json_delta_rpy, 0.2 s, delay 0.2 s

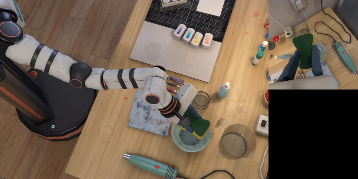R 497 -652 231, 34 -57 -75, -85 -52 1, 41. Camera 302 -843 1351, 7 33 -94, 91 -41 -8

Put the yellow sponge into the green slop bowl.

{"arm": {"position": {"x": 0.1, "y": -0.7, "z": -18.7}, "grip": 0.41}}
